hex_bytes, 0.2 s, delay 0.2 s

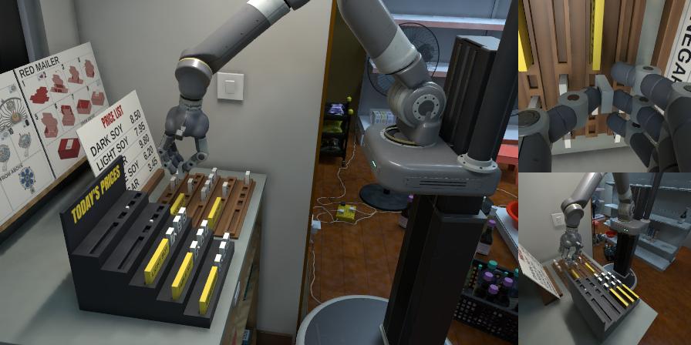R -195 536 1075, -18 98 9, -97 -19 13, 9, tips 0 -16 176, 30 15 178, 0 17 178, -30 14 178. Base. Camera 1541, 2 46 89, 100 -4 0

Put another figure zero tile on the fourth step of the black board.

A3380B75B7F77C87FAFFF800800800800800800800800800800800800800800800
